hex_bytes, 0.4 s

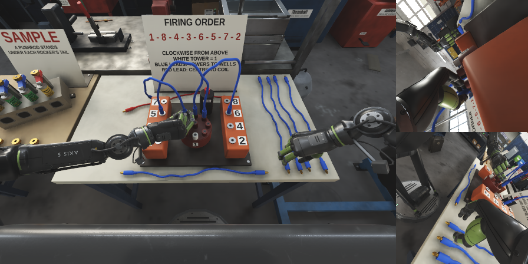R 317 516 220, 1 100 1, -100 1 0, 40, tips 15 19 124, 24 74 125, 6 74 125, -10 40 66, -21 39 59. L -47 434 351, 34 12 93, -94 0 34, 8, tips 14 -36 123, 23 -60 126, 5 -59 125, -11 -43 56, -22 -41 51. Base. Head 0 57. Camera 1428, 0 84 54, 100 0 0

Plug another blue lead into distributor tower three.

7FE7F88048008008009458008008008008008008008008008008008008008008007ED81983A803969808FFF800800800800800800800800800800800800800800800801802803800800
